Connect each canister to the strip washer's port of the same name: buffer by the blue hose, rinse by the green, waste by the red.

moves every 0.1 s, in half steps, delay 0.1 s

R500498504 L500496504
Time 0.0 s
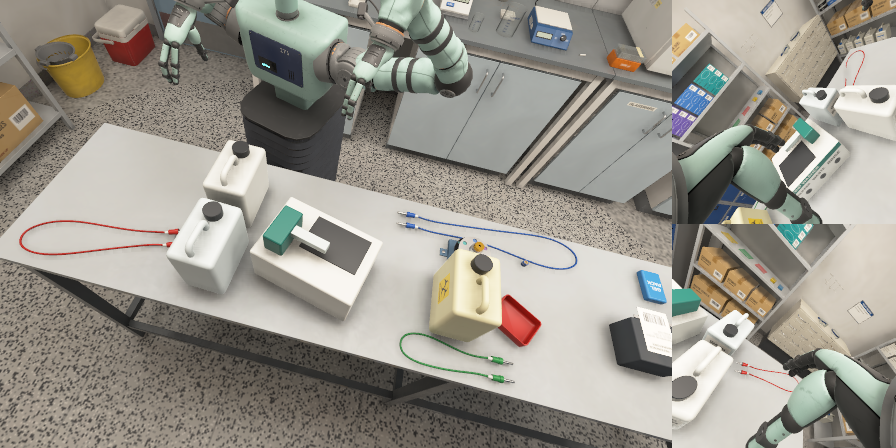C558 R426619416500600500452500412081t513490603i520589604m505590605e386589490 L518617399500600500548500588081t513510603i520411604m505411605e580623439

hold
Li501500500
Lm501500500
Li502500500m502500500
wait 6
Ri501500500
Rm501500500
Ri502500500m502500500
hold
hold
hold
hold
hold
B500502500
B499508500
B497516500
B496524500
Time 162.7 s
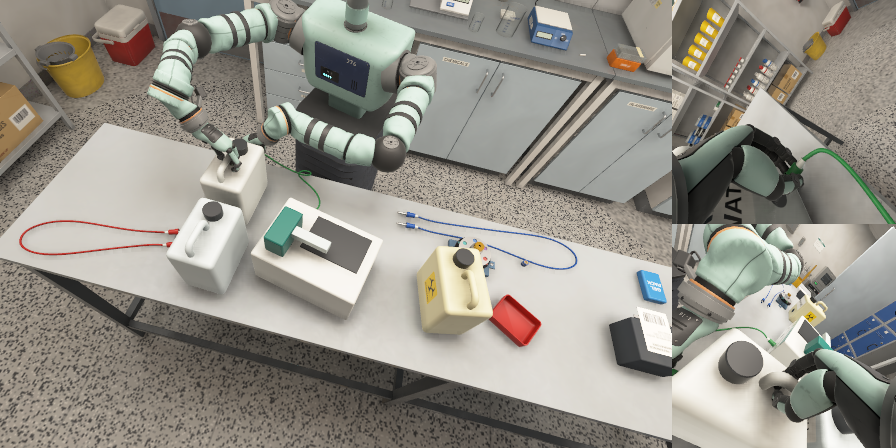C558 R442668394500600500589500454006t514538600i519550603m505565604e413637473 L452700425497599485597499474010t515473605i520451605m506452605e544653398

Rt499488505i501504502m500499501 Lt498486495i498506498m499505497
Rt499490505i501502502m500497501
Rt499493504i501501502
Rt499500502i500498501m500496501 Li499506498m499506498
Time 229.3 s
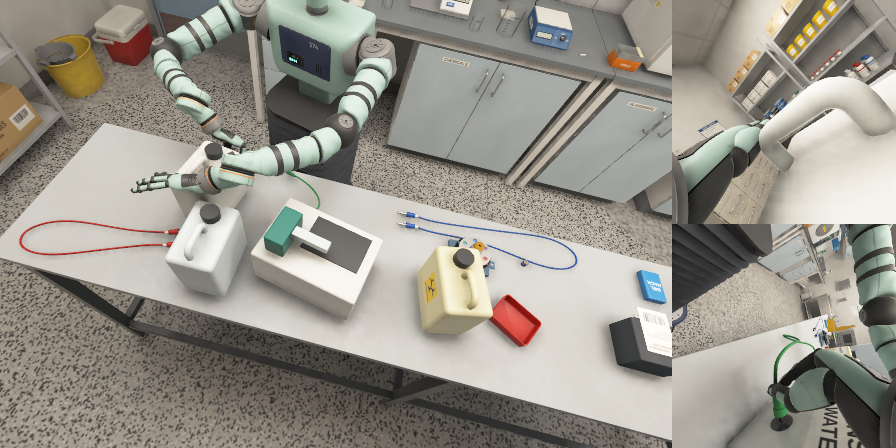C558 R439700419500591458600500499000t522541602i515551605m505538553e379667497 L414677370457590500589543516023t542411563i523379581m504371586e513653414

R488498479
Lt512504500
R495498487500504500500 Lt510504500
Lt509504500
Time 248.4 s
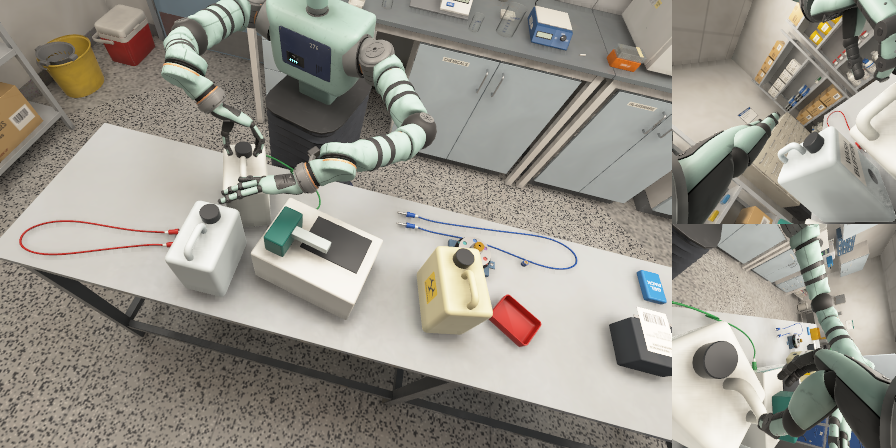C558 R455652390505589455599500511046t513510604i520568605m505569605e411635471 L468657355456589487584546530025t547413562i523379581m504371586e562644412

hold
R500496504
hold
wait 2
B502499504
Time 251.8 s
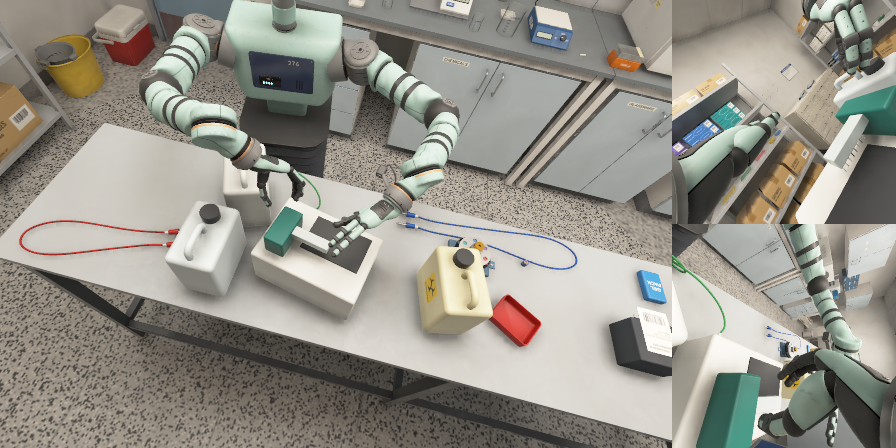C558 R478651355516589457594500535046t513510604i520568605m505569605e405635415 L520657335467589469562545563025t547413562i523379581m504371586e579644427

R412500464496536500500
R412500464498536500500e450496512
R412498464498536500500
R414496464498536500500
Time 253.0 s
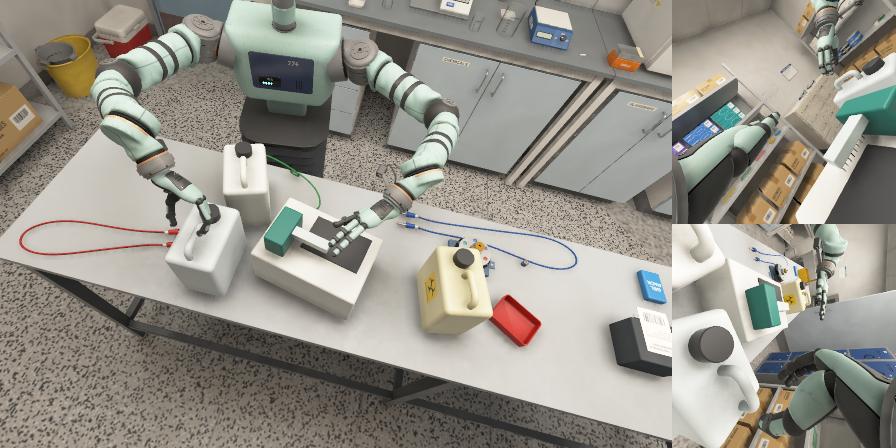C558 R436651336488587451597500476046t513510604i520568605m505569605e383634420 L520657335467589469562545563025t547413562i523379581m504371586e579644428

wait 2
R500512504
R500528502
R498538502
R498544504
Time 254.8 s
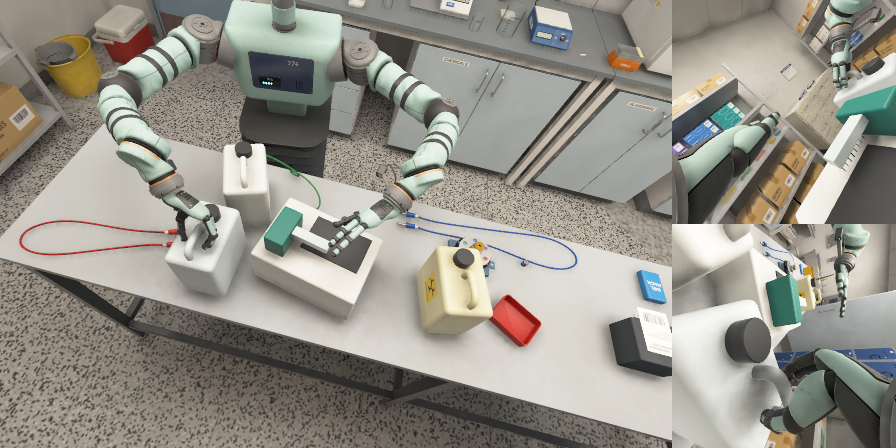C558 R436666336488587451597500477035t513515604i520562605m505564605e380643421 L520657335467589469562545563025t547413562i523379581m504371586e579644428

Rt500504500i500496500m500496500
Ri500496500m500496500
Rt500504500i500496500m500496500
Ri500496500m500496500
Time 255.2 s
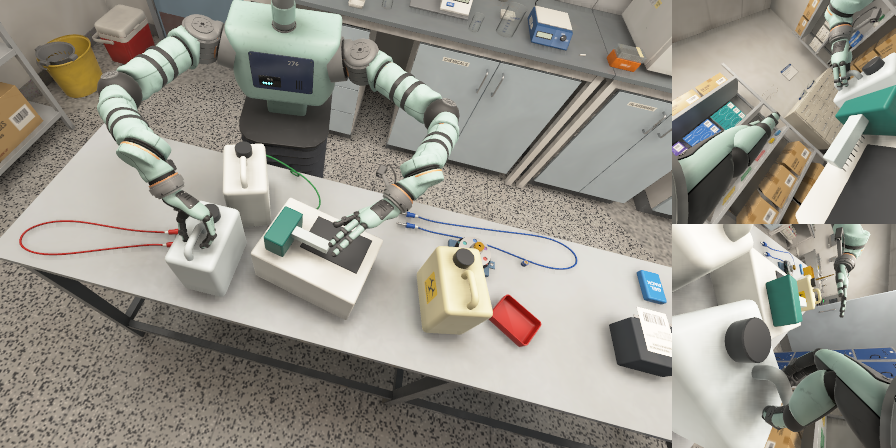C558 R436666336488587451597500477026t513519604i520557605m505559605e380643421 L520657335467589469562545563025t547413562i523379581m504371586e579644428

Rt500504500i500496500m500496500
Rt500504500i500496500m500496500
Rt500504500i500496500m500496500
Rt500504500i500496500m500496500
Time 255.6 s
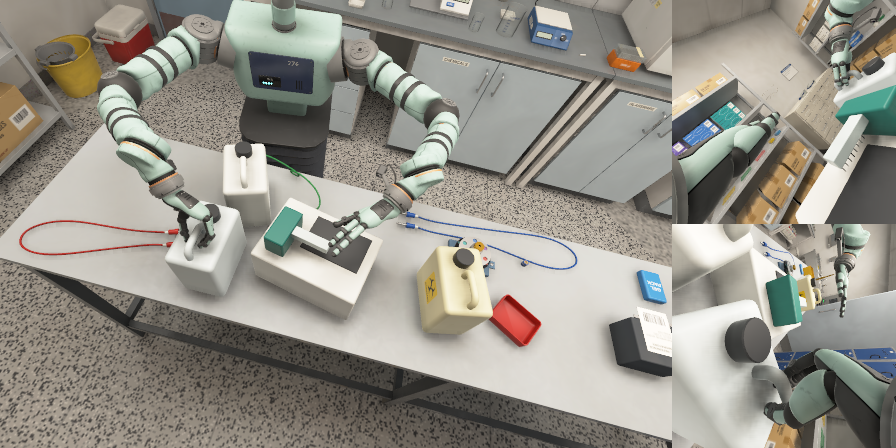C558 R436666336488587451597500477018t513523604i520553605m506554605e380643421 L520657335467589469562545563025t547413562i523379581m504371586e579644428

Rt500504500i500496500m500496500
Rt500504500i500496500m500496500
Rt499504500i500495500m500496500
Rt499504500i500495500m500496500
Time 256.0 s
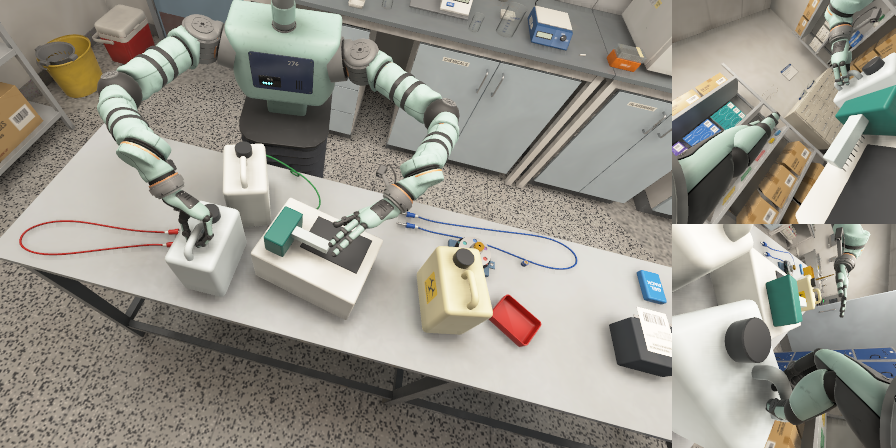C558 R436666336488587451597500477008t513528604i520548605m505549605e380643421 L520657335467589469562545563025t547413562i523379581m504371586e579644428

Rt500504500i500495500m500496500
Rt500504500i500496500m500496500
Rt500504500m500496500
Rt501508497i498495498m499497498
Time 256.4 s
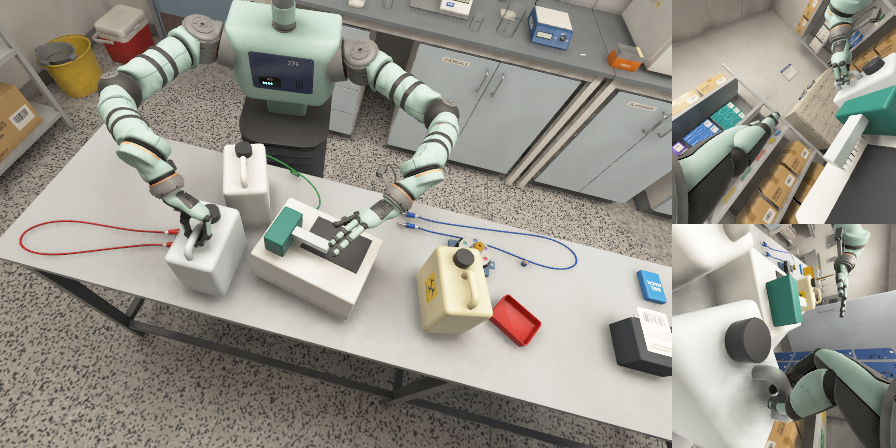C558 R436666336488587451597500477001t513531605i521544606m506545605e380643421 L520657335467589469562545563025t547413562i523379581m504371586e579644428

Rt504527486i495484492m499489493
Rt507540472i493477486m498482487
Rt508541468i493477485m497481486
Rt507538470i493478486m497483488
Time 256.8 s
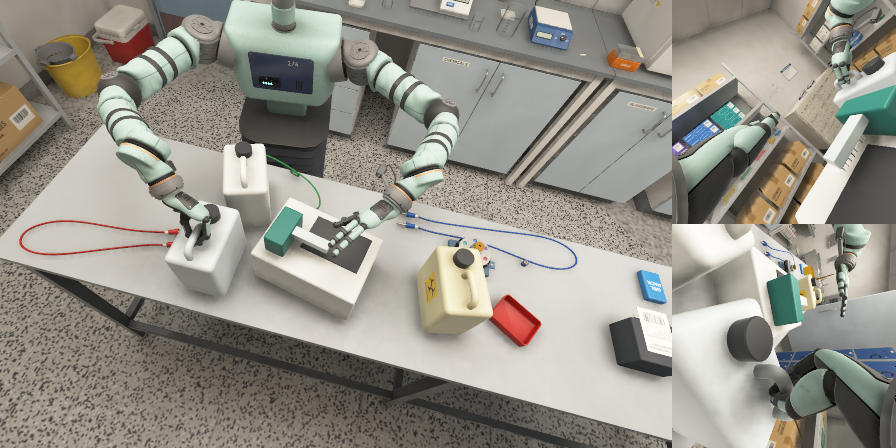C558 R436667336488587451597500476000t513537602i520540604m506541603e380643421 L520657335467589469563545563025t547413562i523379581m504371586e579644428

Rt507536472
Rm498483488
hold
hold
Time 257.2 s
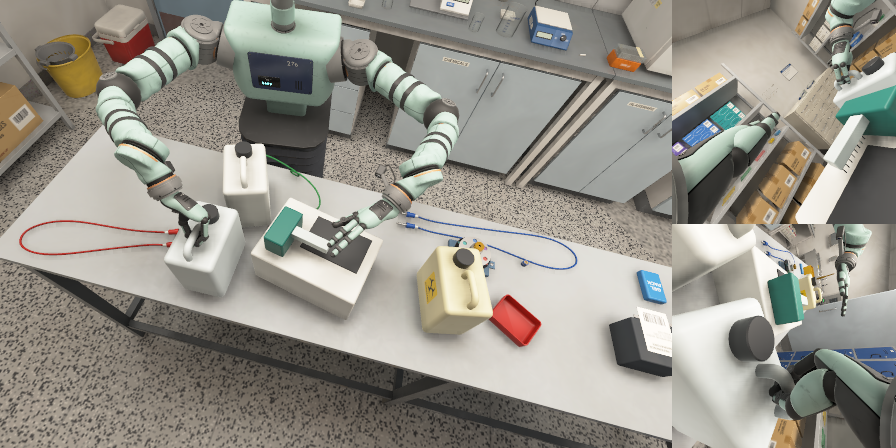C558 R435667335488587452597500476000t512538602i519540604m505540602e379643421 L519657335467589469563545563025t547413562i523379581m504371586e579644428

hold
R516482518500498502500e504488500
R523476529t508536473
R522474537
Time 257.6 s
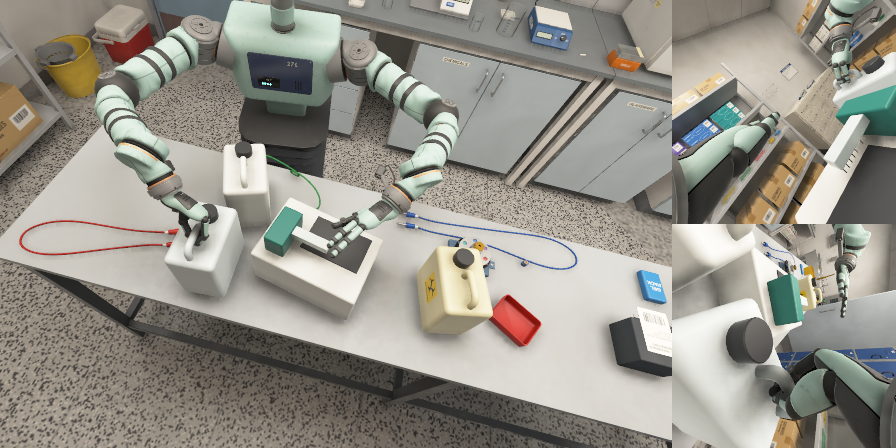C558 R436666336488587452597501477000t512538602i519540604m505540602e379642421 L519657334467589469563545564025t547413562i523379581m504371586e579644428

R518474538
R514476536
R514476532
R513472530
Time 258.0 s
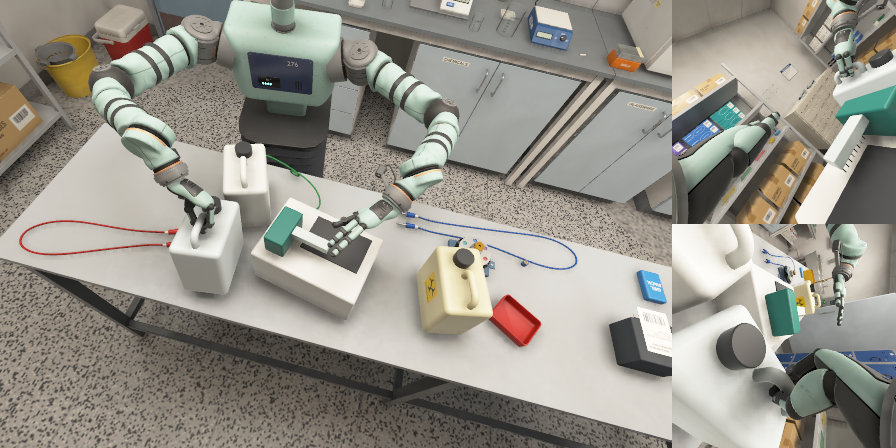C558 R438663342488587451597501477000t512538602i519540604m505540602e376639423 L519657335467589469563545563025t547413562i523379581m504371586e579644428

R511468527
R509464523500496498500i493478486
R507462523498492498500t508537471i493478487
R501460522498484498500
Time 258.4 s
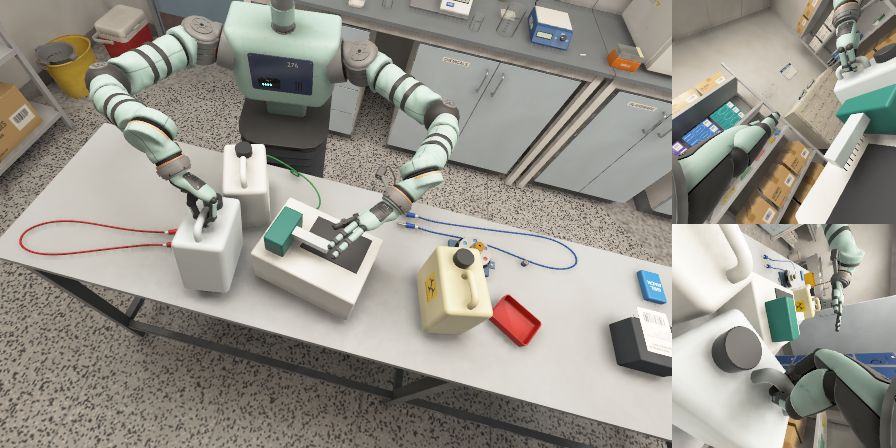C558 R439662344489587452598501479000t512538602i520541604m505539602e375638424 L520657334467589469563545564025t547413562i523379581m504371586e579644428

R496460522498474498500t508537470
R492466521500468498500
R492470519500466498500t507536471i492475485
R492474519500470498500m499488491
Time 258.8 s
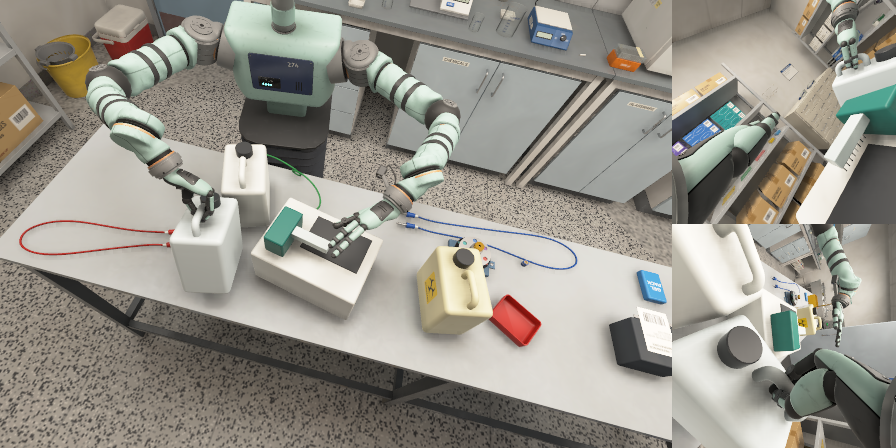C558 R437660346498587450600501498000t514539601i520544606m504536600e374640424 L520657334467589469563545564025t547413562i523379581m504371586e580644428

R494478521500476498500
R499482524500484498500
R501486524
R502494520498496500500
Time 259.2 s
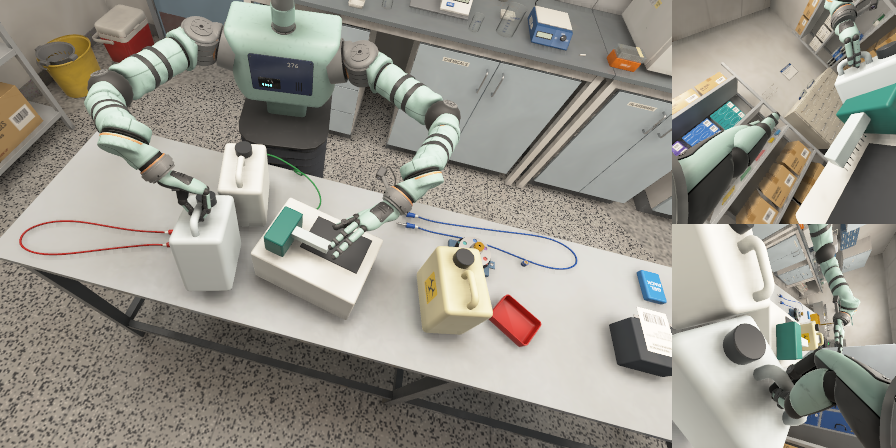C558 R436661346506587451599500512000t515539601i520544606m504535600e374642424 L520657334467589469563545564025t547413562i523379581m504371586e580644428

R502502516
R500508514
R497514512
R494518503
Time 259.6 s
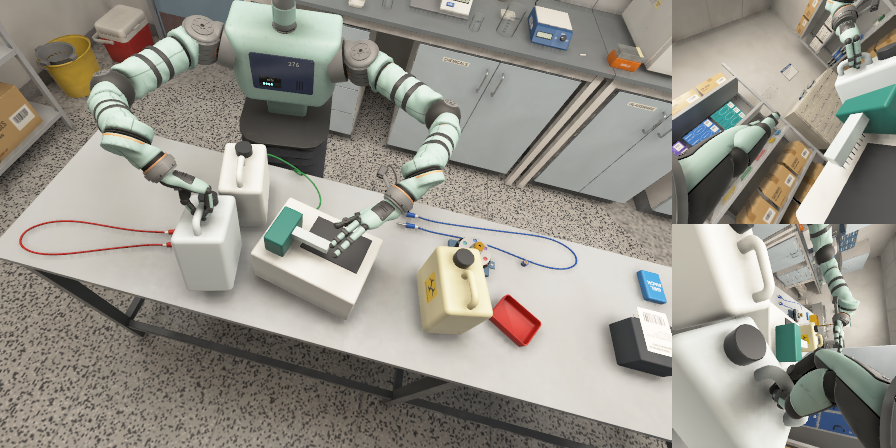C558 R438661347507587450599499512000t514540601i519543605m504535599e375643423 L521657335467589469562546564025t547413562i523379581m504371586e580644428

R493520493
R490522485
R487524476
R485526472
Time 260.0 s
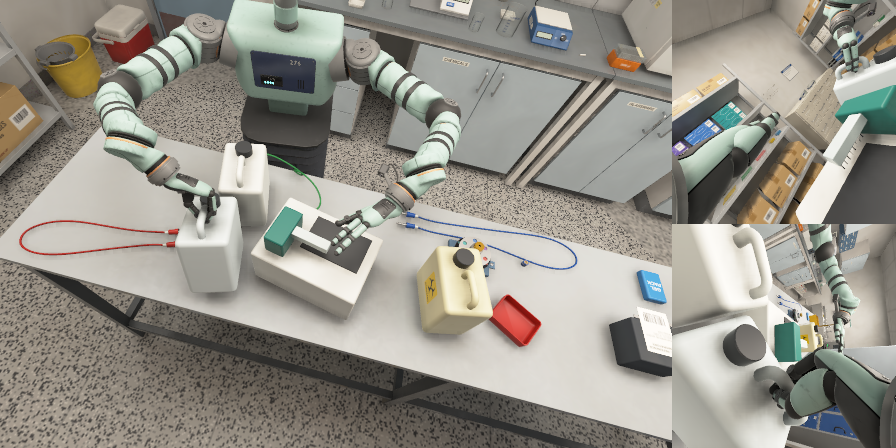C558 R439661345507587451599499513000t514540601i520543605m504535599e378644422 L521657336466589469562546563025t547413562i523379581m504371586e579644428

R485526474
R487526476
R486524480
R483522486
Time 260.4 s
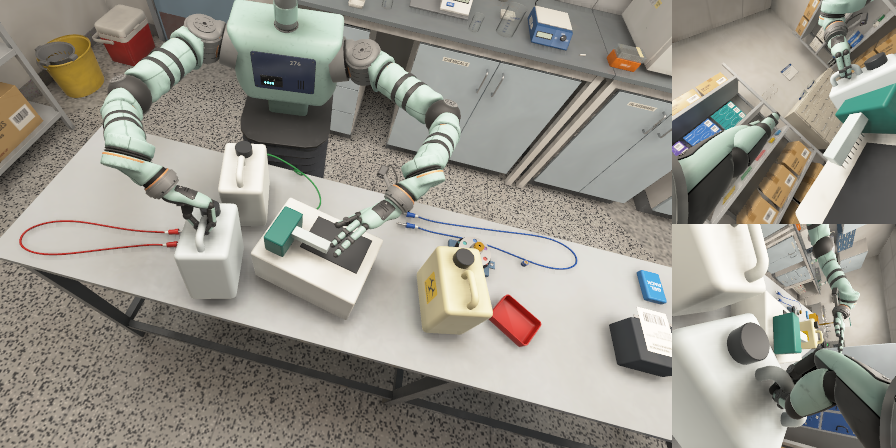C558 R440663339508588453599498513000t514540601i520543605m504535600e385643419 L521657335467589469562546563025t547413562i523379581m504371586e579644427

R483522492
R482520498
Rt505528481i494481490m499492494
Rt501511495i498493497m500497498
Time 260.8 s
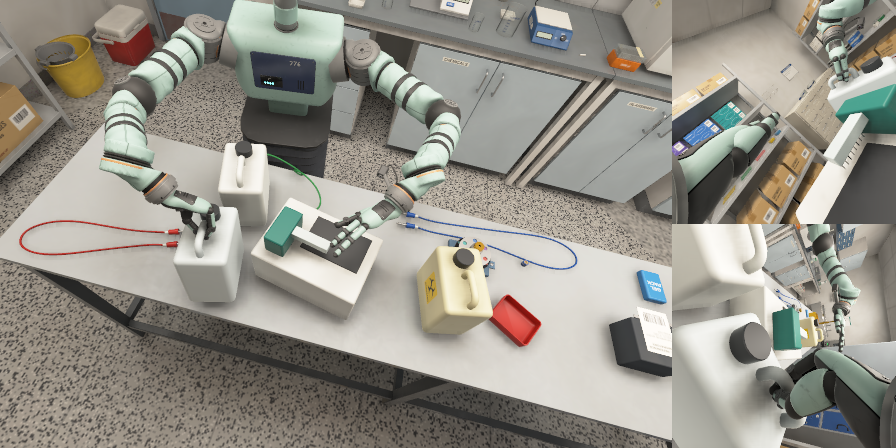C558 R440663337508588453599498513000t514540601i520543605m504535600e388643418 L521657335467589469562546563025t547413562i523379581m504371586e579644427

R482520502t500499500i500501500m500501500
Rt500499500i500501500
Rt501498500i501502500m500501499
Rt500497500i501502500m500501499
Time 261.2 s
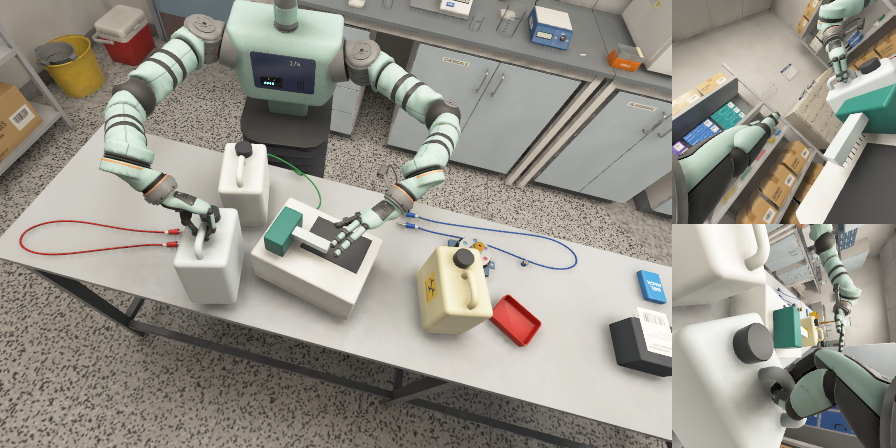C558 R440663336507587451599499513000t513539601i518545605m504538601e387643418 L521657335467589469562546564025t547413562i523379581m504371586e579644427

Rt500492501i502507500m500507500
Rt499483503i502515501m501518502
Rt499477504i502522500m501527502
Rt499478503i503524499m501530501
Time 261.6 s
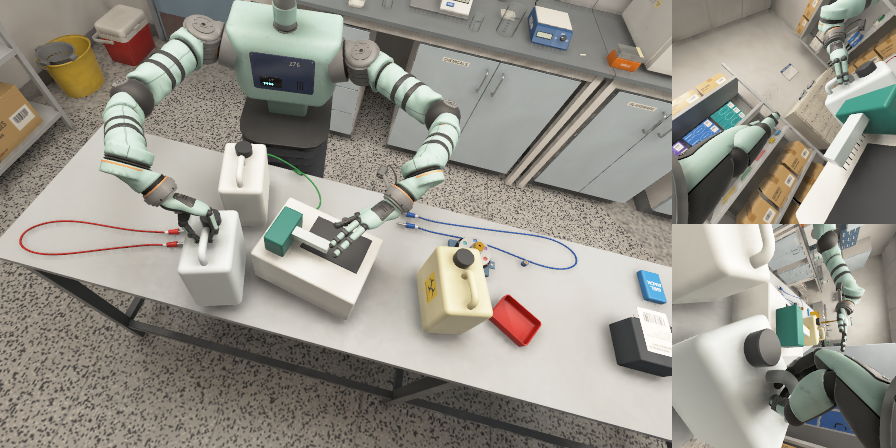C558 R439665336507587450599500513013t513529602i518556604m505552603e387644418 L520657335467589469562546563025t547413562i523379581m504371586e579644428

Rt500486501i503518499m501524499
Ri503507499m501515498
Ri503497500m501506499
Ri502490502m500499501
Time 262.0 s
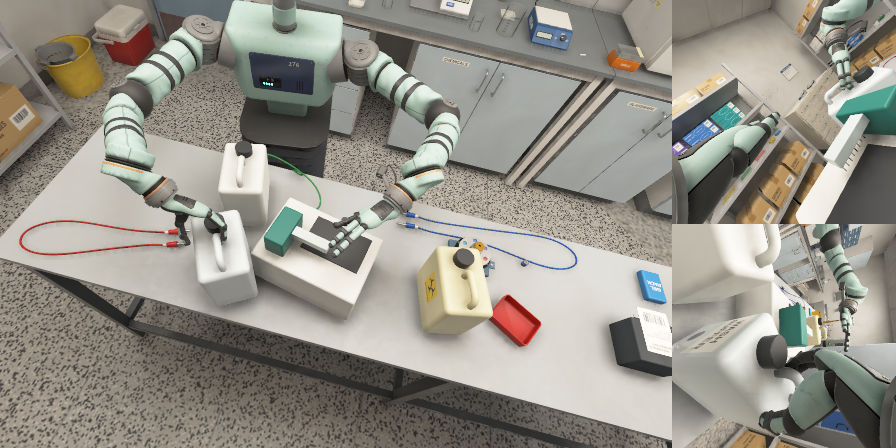C558 R439666336506587450599500513060t513512604i520585602m506582603e386645418 L520657335467589469562546563025t547413562i523379581m504371586e579644428

Ri501485502m500493501
Ri499482503m500489502
Ri499480502m500487501
Ri498479501m500487500
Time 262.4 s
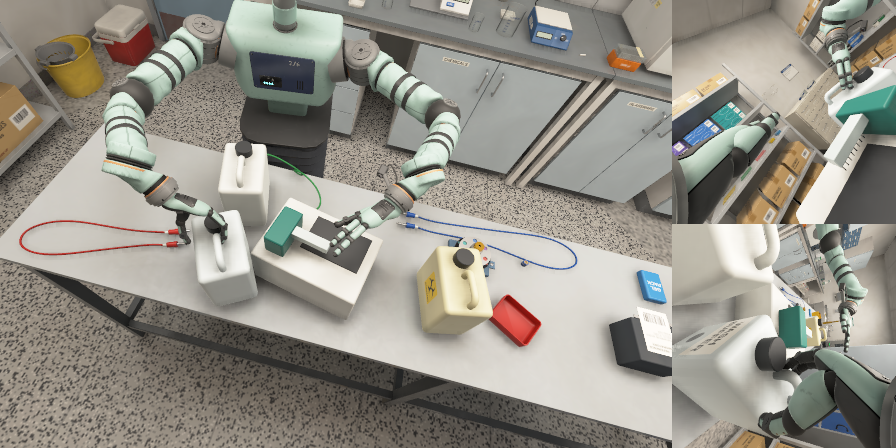C558 R439666337506587450599500513056t513511604i522581604m506579605e386645418 L520657335467589469562546563025t547413562i523379581m504371586e579644428

Ri498479500m500488499
Ri498480499m500490499
Ri498482499m500492499
Ri498484499
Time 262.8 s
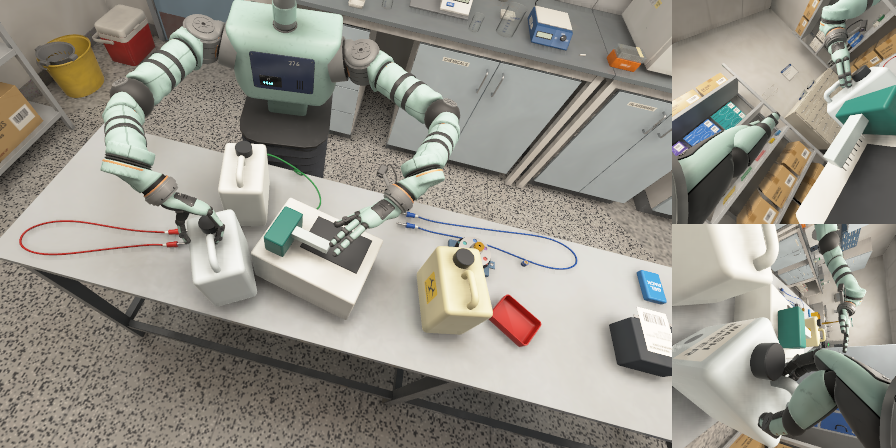C558 R439665337507586450599500513045t513511604i521569605m505568605e386644418 L520657335467589469562546563025t547413562i523379581m504371586e579644427

R492496503m500496500
R490468503m500498500
R492436503m500499500
R494428503i499493499m500499500
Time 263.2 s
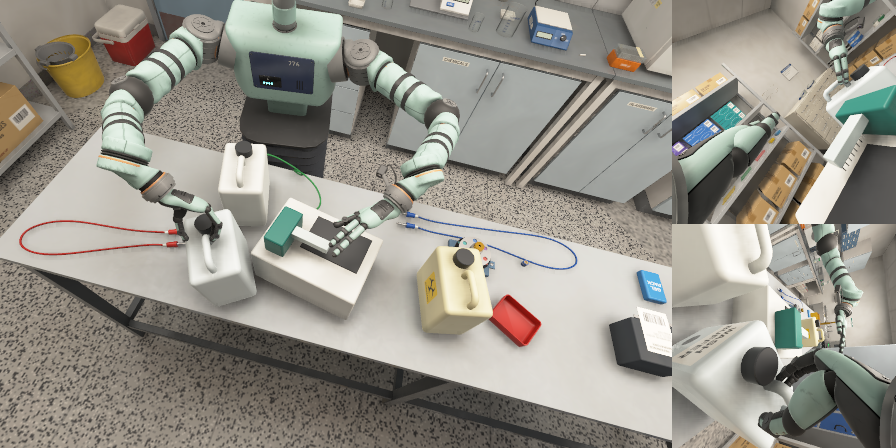C558 R439661337507587450599500513040t513511604i520562605m505565605e387643418 L520657335467589469562545563025t547413562i523379581m504371586e579644427

R498442504i500499499m500502500e525460497
R502466504i501509501m500503501e519474496
Ri501511501m500503500e510492497
Rm500502500
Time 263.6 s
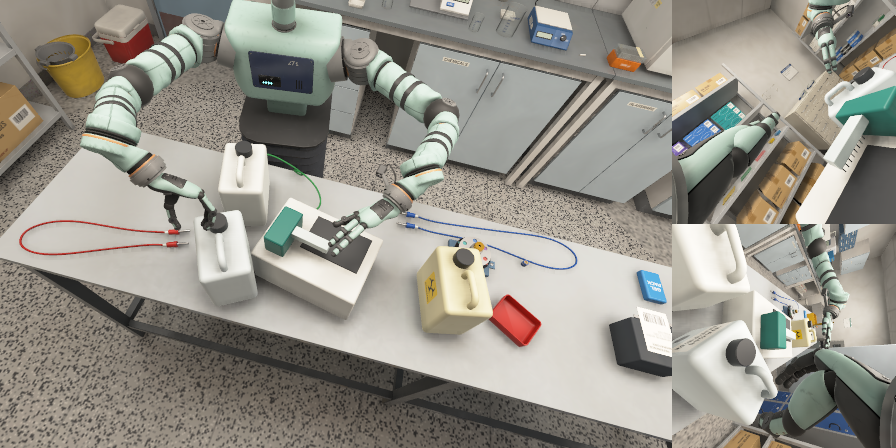C558 R438651337507587450599500513040t513511604i520561605m505566605e390635418 L520656335467589469562546563025t547413562i523379581m504371586e579644427

hold
Ri500502500 B500501501
R498496504 B503510505
B507524512
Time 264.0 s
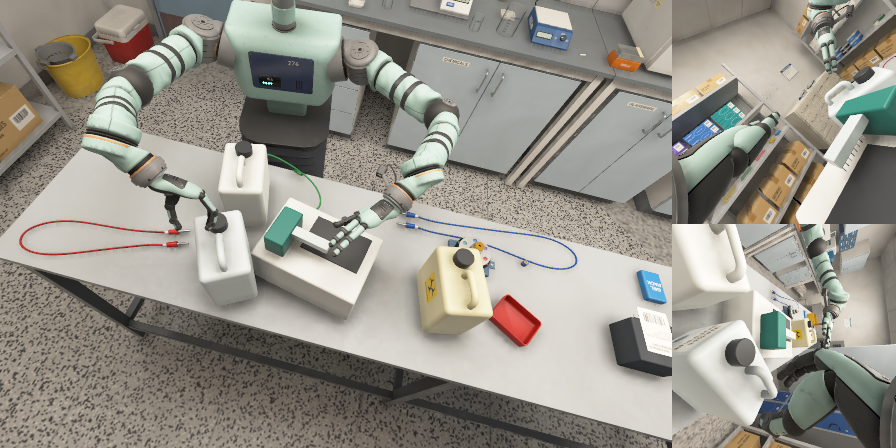C558 R439651336507587450599500514044t513511604i520568605m505568605e390635418 L520656335467589469562545564025t547413562i523379581m504371586e579644428

B510535517
B510539519
B509533516
B505519510
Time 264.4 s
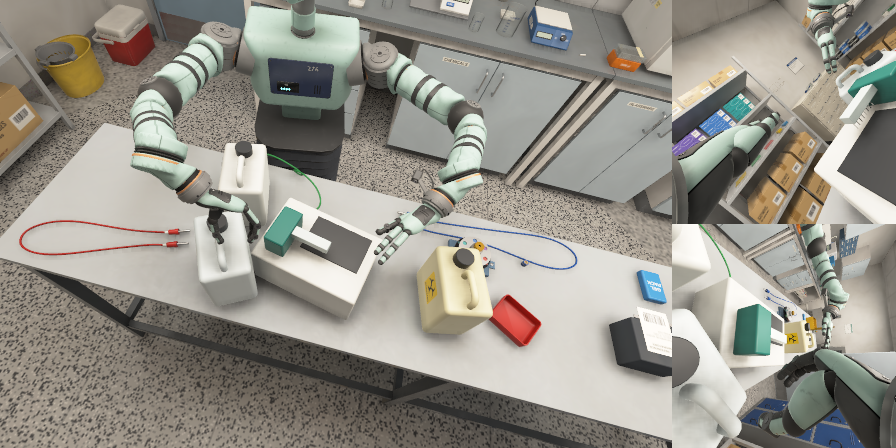C558 R464651330509587451598501519044t513511604i520568605m505568605e409635410 L546657332468589467559546567025t547413562i523379581m504371586e596645429

hold
hold
hold
hold
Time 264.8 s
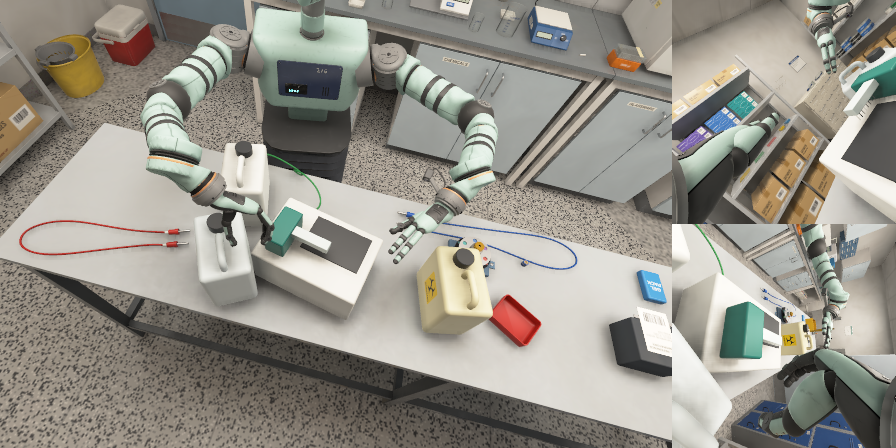C558 R465651330510586451598500520044t513511604i520568605m505568605e413635407 L547656334469589466559545567025t547413562i523379581m504371586e602644429

hold
hold
hold
hold
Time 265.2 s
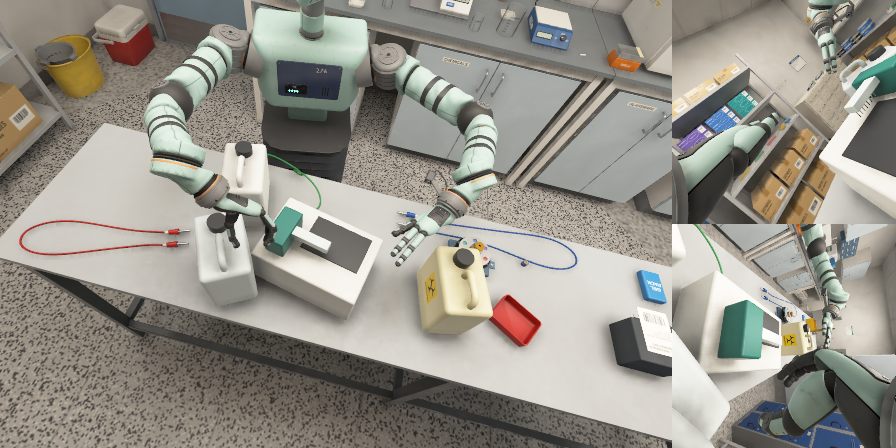C558 R469651329509587451598501520044t513511604i520568605m505568605e414635407 L550657333469589467558546568025t547413562i523379581m504371586e602644429

hold
R491498505
R477498503500498500500
R458500501500496500500
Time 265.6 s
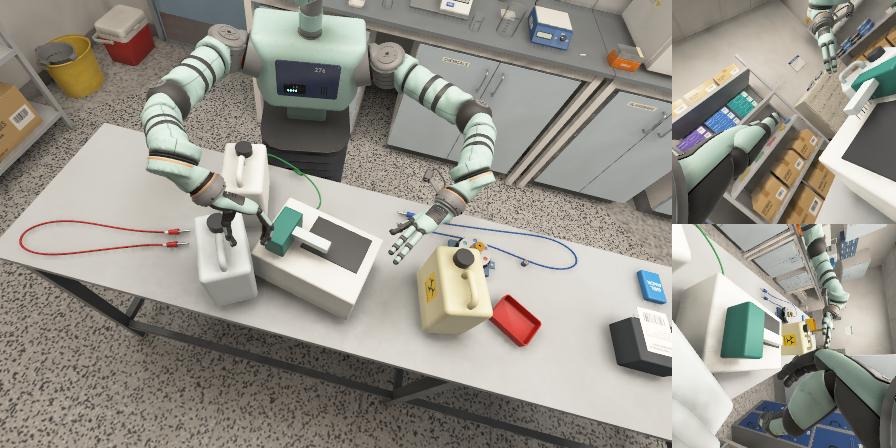C558 R466651330510586451598500520044t513511604i520568605m505568605e414635407 L549656333469589467558545567025t547413562i523379581m504371586e602644429

R437504503500494500500
R427506504500492500500
R437518503500494500500
R457532503500496500500
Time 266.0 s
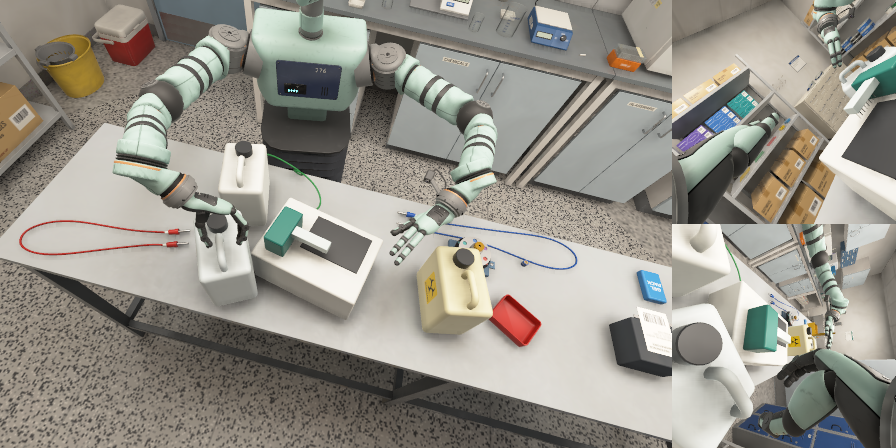C558 R453653329512586451597500525044t513511604i520568605m505568605e409636409 L549657333469589467558546567025t547413562i523379581m504371586e602644429

R479540504
R494542503
R500536504
R501528506
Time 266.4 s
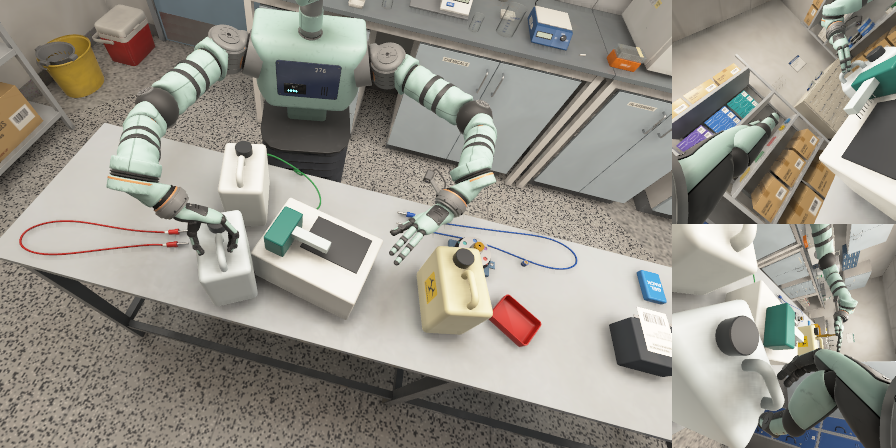C558 R449662329513587452597500526044t513511604i520568605m505568605e404642409 L549657333469589467558545567025t547413562i523379581m504371586e602644429

R500518504
R498510504
R500504504
hold
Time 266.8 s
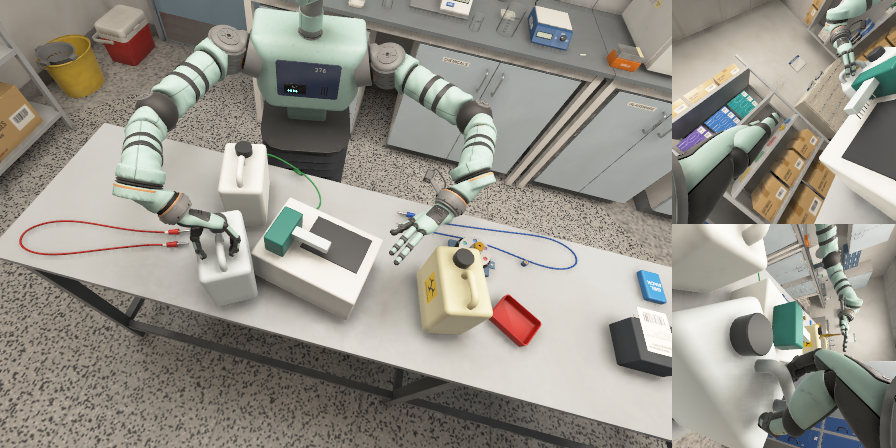C558 R449666329513587452597500526044t513511604i520568605m505568605e403645410 L549657333469589467558545567025t547413562i523379581m504371586e602644429

hold
R500496504t500503500i500497500m500497500
Rt500505500i500495500m500495500
Ri500495500m500495500
Rt500504500i500495500m500495500
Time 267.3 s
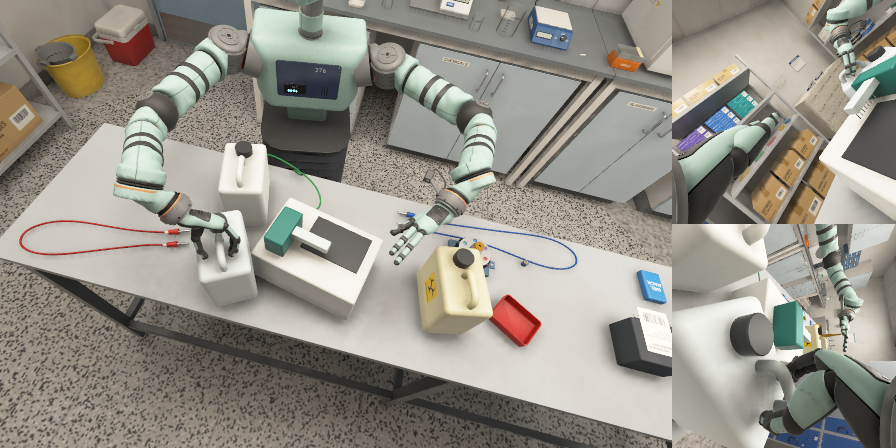C558 R449666329513587452597500526038t513514604i520565605m505564605e403645410 L549657333469589467558545567025t547413562i523379581m504371586e602644429

Rt500504500i500495500m500495500
Ri500495500m500495500
Rt499503500i500495500m500495500
Rt499503500i500495500m500495500
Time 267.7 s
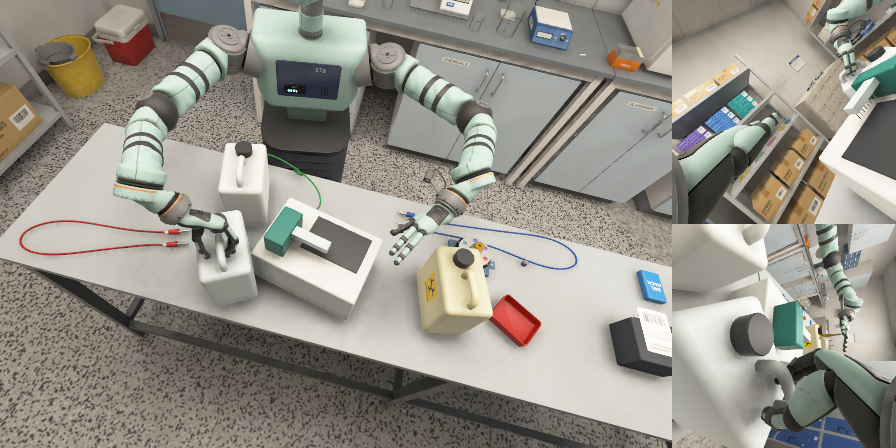C558 R449666329513587452597500526028t513518604i520559605m505559605e403645410 L549657333469589467558545567025t547413562i523379581m504371586e602644429

Rt500504500i500495500m500495500
Ri500495500m500495500
Rt500504500i500495500m500495500
Rt500504500i500495500m500495500
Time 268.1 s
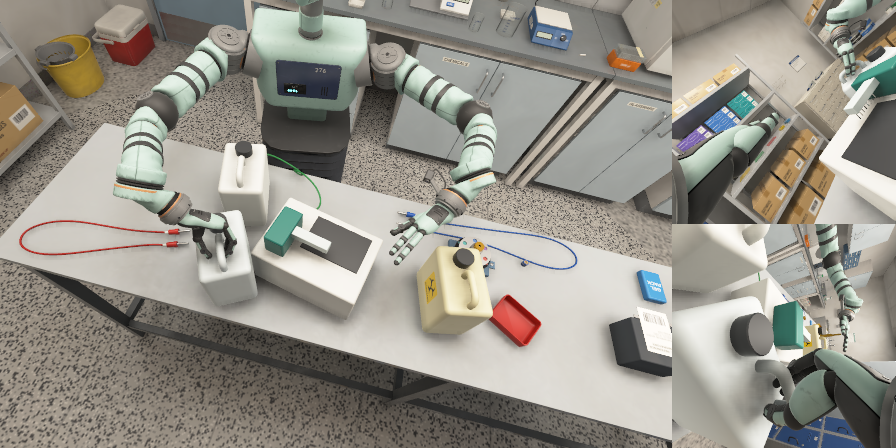C558 R449666329513587452597500526019t513521604i520553605m505553605e403645410 L549657333469589467558545567025t547413562i523379581m504371586e602644429

Rt500504500i500494500m500495500
Rt500504500i500494500m500494500
Rt500504500i500497499m500496499
Rt500504500i499500499m500500499
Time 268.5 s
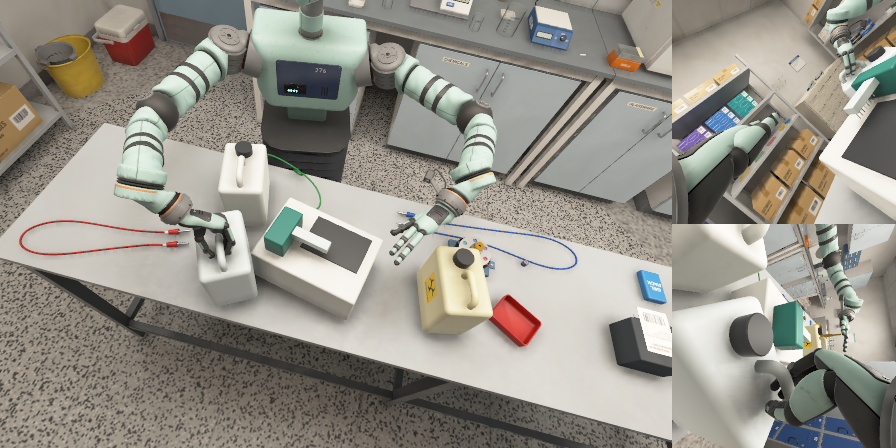C558 R449666329513587452597500526010t513526604i521548606m506548606e403645410 L549657333469589467558546567025t547413562i523379581m504371586e602644429

Rt500504500
Rt500504500
Rt500504500
Rt500504500
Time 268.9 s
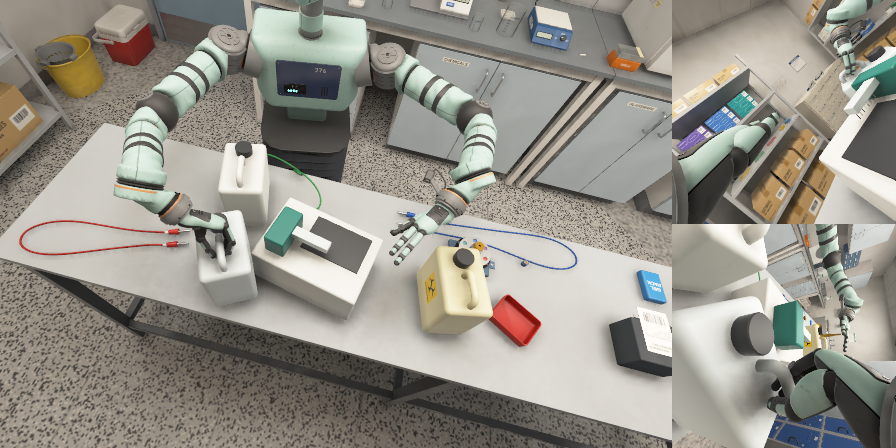C558 R449666329513587452597500526006t513530604i520549605m506550606e403645410 L549657333469589467558545567025t547413562i523379581m504371586e602644429

Rt500504500
Rt500504500
Rt500501500
Rt501511495i499494498m499493497
Rt503526485i498486494m499485492
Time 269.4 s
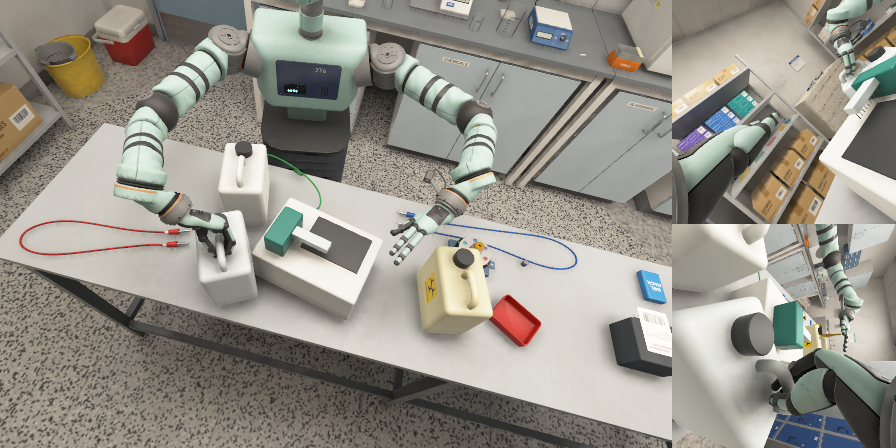C558 R449666329513587452597500526002t513535604i520549605m506550606e403645410 L549657333469589467558545567025t547413562i523379581m504371586e602644429

Rt506537471i496479488m498478486
Rt507535471i495478488m497479486
hold
Ri495481490
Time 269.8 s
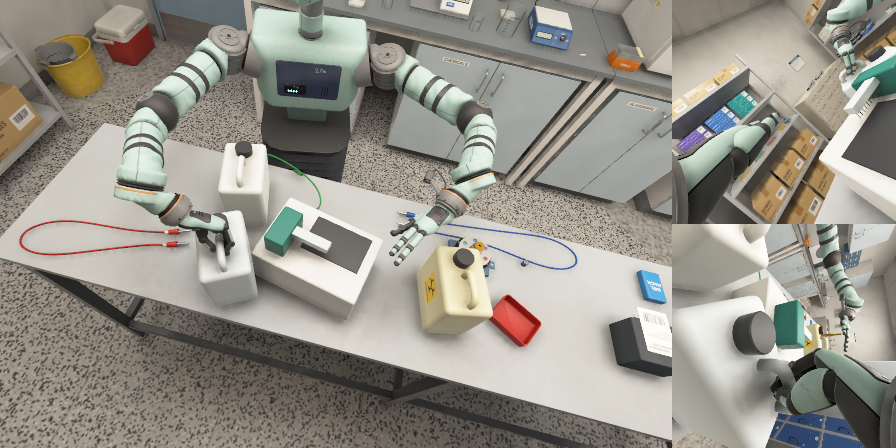C558 R449667329513587452597500526000t513543600i520545603m506545603e403646410 L549657333469589467558545567025t547413562i523379581m504371586e602644429

hold
Ri495481489
R499488510
R498482518
R499476526498500498500
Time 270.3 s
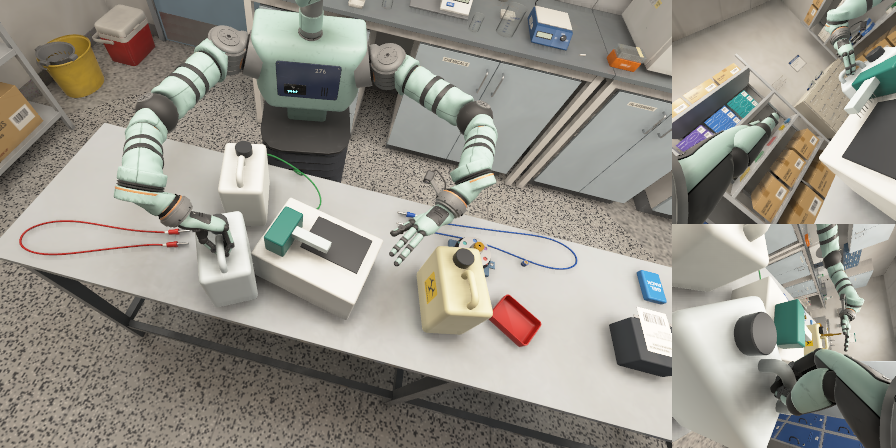C558 R449667329512587452597500526000t513544600i520544603m505544603e403646410 L549657333469589467558545567025t547413562i523379581m504371586e602644429

R496472534
R495472540e475492511
R496472538
R498472534m498483489
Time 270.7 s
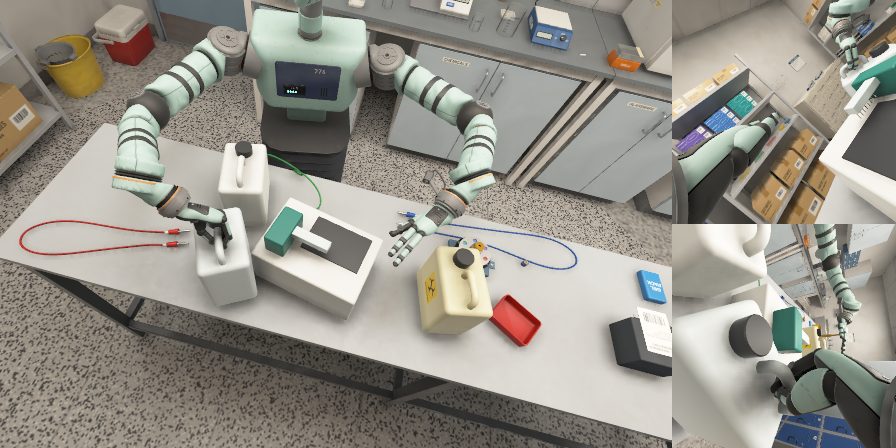C558 R448665333513586451597500525000t513543600i520544603m505543602e397645412 L548657333469589467558545567025t547413562i523379581m504371586e602644430

R499470530t507533472
R499468528
R499464528
R497460530i495480489
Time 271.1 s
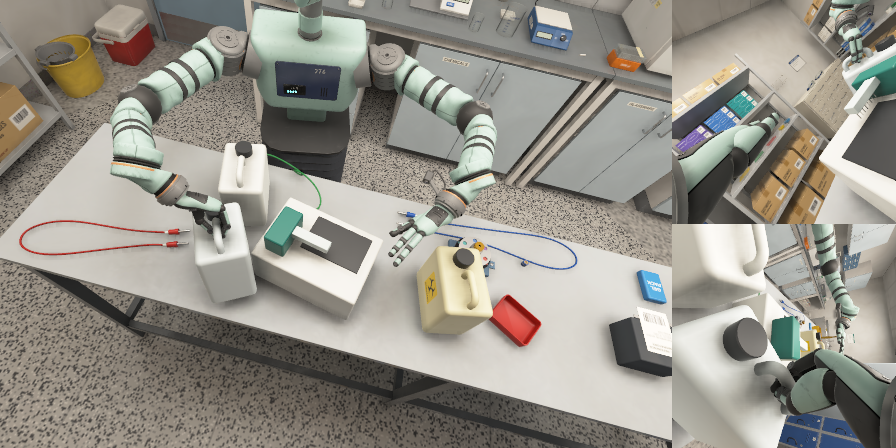C558 R447662337513586451597500526000t514543600i520545603m505543602e392645415 L549657332469589467558545567025t547413562i523379581m504371586e602644430

R489462529500502498500
R482452534502504498500
R478458534502506498500
R476470531502508498500
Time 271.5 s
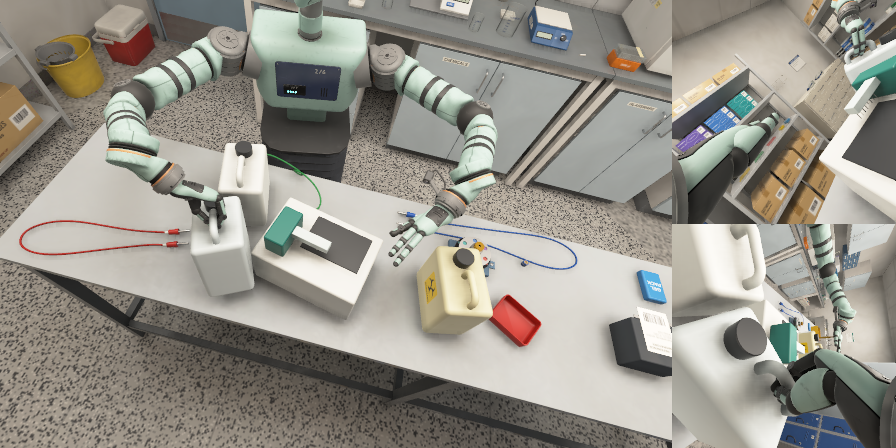C558 R444658342512586451597500524000t514544600i520546604m505542602e388643418 L549657332469589467558545567025t547413562i523379581m504371586e602644430

R475482527502508498500
R477482528502506498500
R478482530502506500500
R480480532502506500500
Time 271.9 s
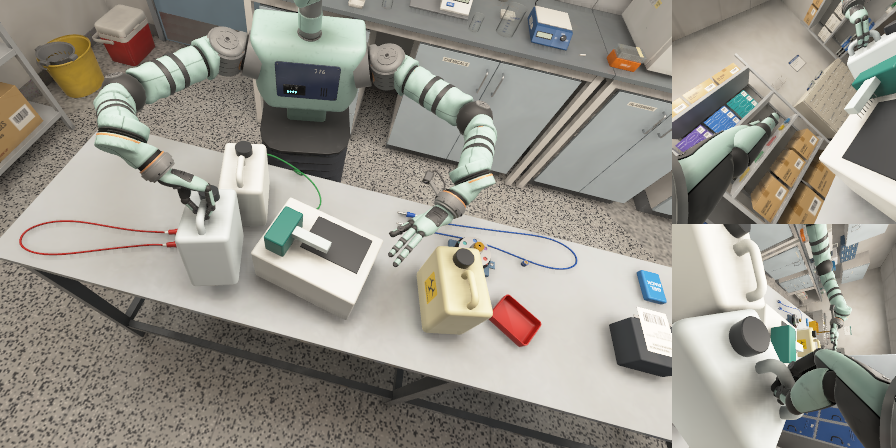C558 R438657345510586450598499518000t515544600i520546604m505540601e381643423 L548657332469589467558545567025t547413562i523379581m504371586e602644430

R484482530502504500500
R489484529
hold
R499484524500498500500
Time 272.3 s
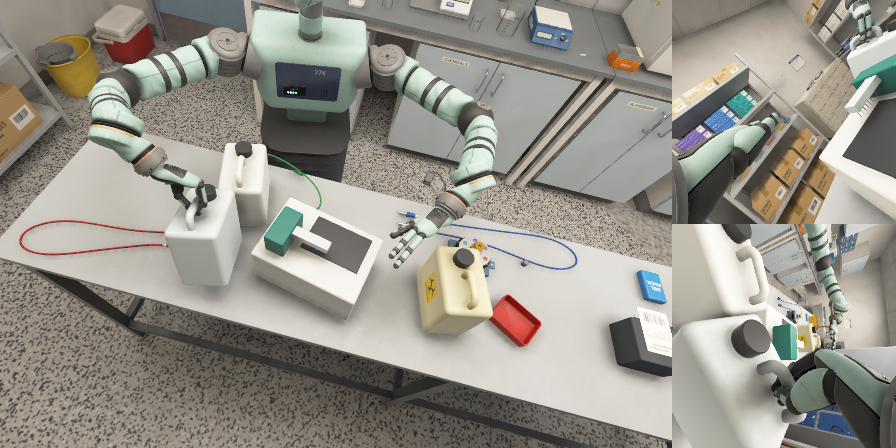C558 R434657347507587450599500513000t514544600i519547604m505539601e378642426 L549657332469589467558545568025t547413562i523379581m504371586e603644430

hold
hold
hold
R504484517
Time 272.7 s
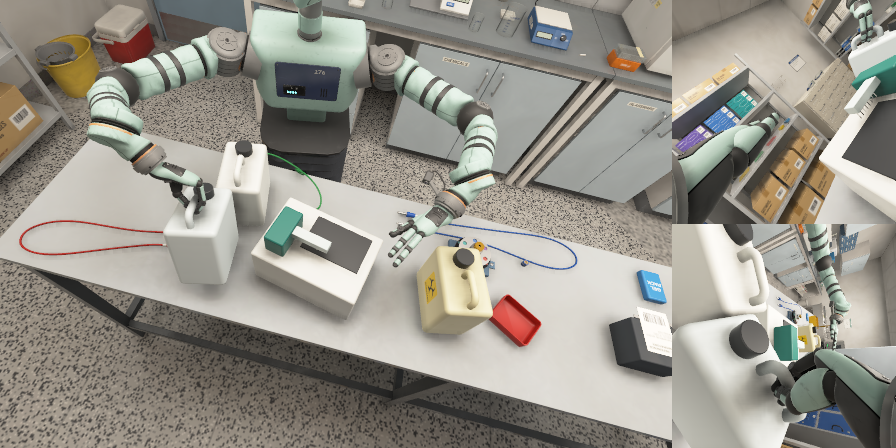C558 R434657348507586450599500513000t514544600i519547604m505539601e377642427 L548657332469589467558545567025t547413562i523379581m504371586e603644430

R502486514
R501488512
R499490510
R499490510
